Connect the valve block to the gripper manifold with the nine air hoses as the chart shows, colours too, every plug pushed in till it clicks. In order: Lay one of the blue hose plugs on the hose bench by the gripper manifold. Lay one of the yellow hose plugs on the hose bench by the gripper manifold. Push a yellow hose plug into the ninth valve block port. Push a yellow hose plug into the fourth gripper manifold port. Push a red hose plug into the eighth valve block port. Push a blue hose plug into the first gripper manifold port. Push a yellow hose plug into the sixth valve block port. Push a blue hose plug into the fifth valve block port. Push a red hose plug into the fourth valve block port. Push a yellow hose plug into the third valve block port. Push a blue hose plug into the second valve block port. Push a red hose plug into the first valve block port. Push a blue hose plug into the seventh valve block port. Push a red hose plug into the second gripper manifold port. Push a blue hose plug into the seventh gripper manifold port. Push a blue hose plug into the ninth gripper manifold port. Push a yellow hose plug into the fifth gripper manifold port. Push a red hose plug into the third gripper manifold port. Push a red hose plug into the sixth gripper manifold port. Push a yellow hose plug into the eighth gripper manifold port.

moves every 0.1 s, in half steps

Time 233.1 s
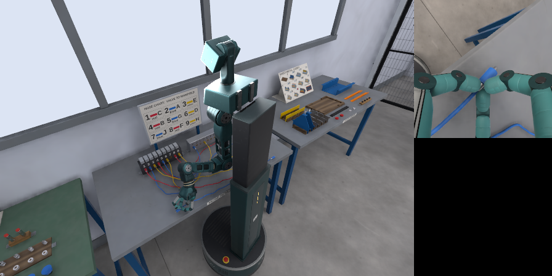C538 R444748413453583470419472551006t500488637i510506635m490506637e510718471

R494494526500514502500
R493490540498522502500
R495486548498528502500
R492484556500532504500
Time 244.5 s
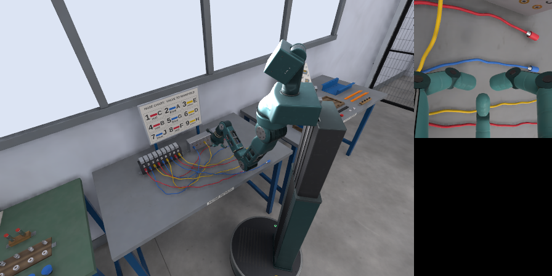C538 R506738537514589543596477516021t500481637i516509636m484509637e543710462

R517514605498530502500
R517520599498528502500
R516526583500522502500
R516530563500516502500
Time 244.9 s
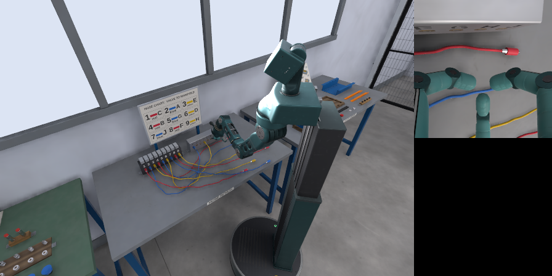C538 R510743558521590537598478496021t500481637i516509636m484509637e540701477

R511530541
R506526525502504500500
R501516510
hold
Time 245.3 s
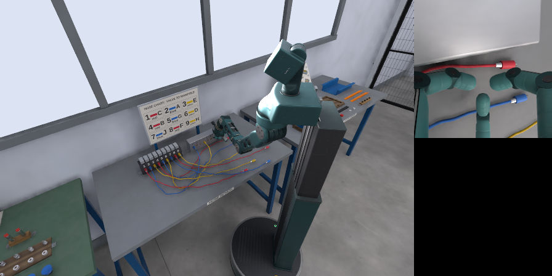C538 R513748565523590536597478491021t500481637i516509636m484509637e540698481

hold
hold
R506504506500498500500
R513506513
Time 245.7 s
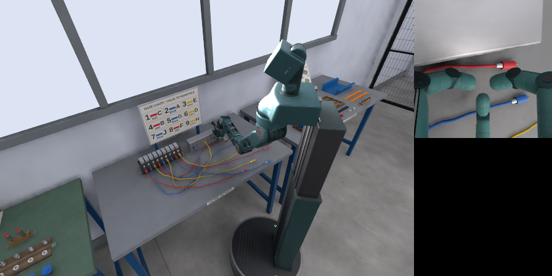C538 R513748565523590536597479492021t500481637i516509636m484509637e540698481

R519510519500498500500
R521514522500498500500
R519516521500498500500
R517518519
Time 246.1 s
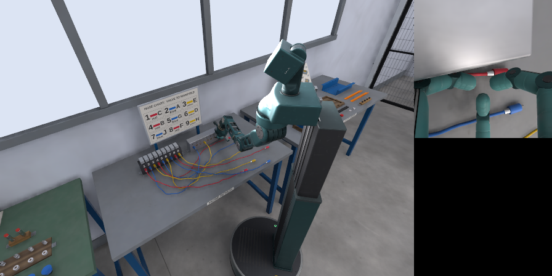C538 R517751570522590537597479494021t500481637i516509636m484509637e542696485

R515518515500498500500
R511518513
R507516509
R504514504
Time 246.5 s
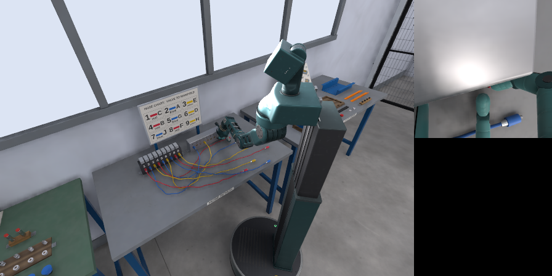C538 R520755573522590536597478494021t500481637i516509636m484509637e543694487

R502510504
R502508502
R502506502
R500506502500500500500t500499500
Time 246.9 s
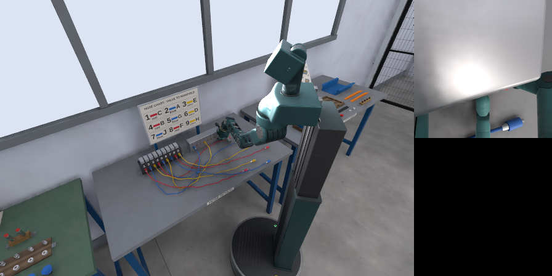C538 R520756573522590537598479495020t500482636i516509636m484509637e543693488

Ri500500501
Rt500502500i501500501m503498500
Rt500504501m505497500
R500506500
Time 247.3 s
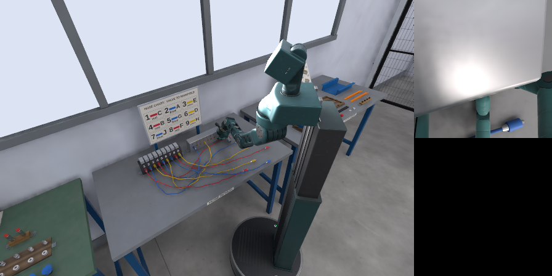C538 R520757573521590538598479495018t500483636i517510636m486508637e543693488

Rt500504500m505497499
Rt500504501m505497500
Rt500503501m502499500
Rt500504501m500500499
